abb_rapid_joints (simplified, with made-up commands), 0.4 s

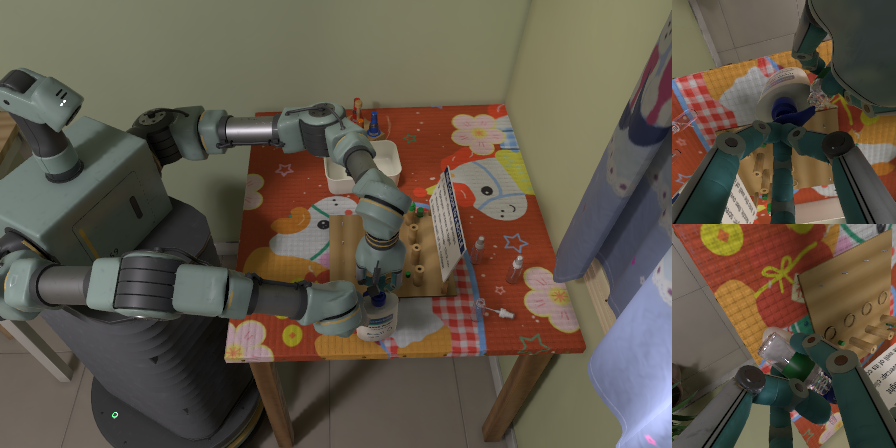R joints 115 -10 -148 60 -159 -66 -29, 554 110 136, -15 43 -89, 40 85 34, 29, tips 0 29 103, 18 5 151, -19 5 151. L joints 98 25 -85 71 -130 125 -131, 596 173 191, 0 0 -100, -68 -73 0, 0, tips 0 3 145, 5 -5 146, -5 -5 145. Torso joints 253. Base. Camera 828 -375 1102, -32 55 -77, 88 48 -3
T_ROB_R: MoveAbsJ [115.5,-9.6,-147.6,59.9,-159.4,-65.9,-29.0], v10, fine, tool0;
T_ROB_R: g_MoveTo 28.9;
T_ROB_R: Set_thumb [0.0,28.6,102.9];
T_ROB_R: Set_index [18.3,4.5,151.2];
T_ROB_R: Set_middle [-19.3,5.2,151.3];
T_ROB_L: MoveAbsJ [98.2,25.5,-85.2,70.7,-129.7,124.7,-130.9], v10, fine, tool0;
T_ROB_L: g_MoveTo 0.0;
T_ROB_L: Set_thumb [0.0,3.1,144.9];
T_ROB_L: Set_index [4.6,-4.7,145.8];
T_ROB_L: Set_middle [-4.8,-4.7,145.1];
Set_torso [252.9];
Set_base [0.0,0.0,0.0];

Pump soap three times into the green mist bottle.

T_ROB_R: MoveAbsJ [114.8,-9.7,-147.7,59.4,-159.4,-65.9,-29.1], v10, fine, tool0;
T_ROB_R: g_MoveTo 14.0;
T_ROB_R: Set_thumb [0.0,28.3,102.3];
T_ROB_R: Set_index [0.6,1.5,144.6];
T_ROB_R: Set_middle [-1.1,1.7,145.0];
T_ROB_L: MoveAbsJ [95.2,25.5,-83.1,71.0,-132.4,124.7,-131.0], v40, fine, tool0;
T_ROB_L: g_MoveTo 62.6;
T_ROB_L: Set_thumb [0.0,-33.6,112.4];
T_ROB_L: Set_index [-36.7,21.1,92.8];
T_ROB_L: Set_middle [35.5,20.3,94.1];
